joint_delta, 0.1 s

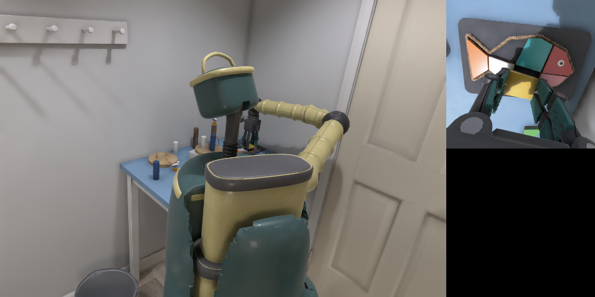R joints 125 56 52 88 109 84 9, 787 -471 57, 0 0 -100, 26 -96 0, 50. Torso joints 400. Base. Camera -700 355 736, 84 -37 -39, -37 -92 9

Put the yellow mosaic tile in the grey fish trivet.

R493496501489497493478489 B500500500
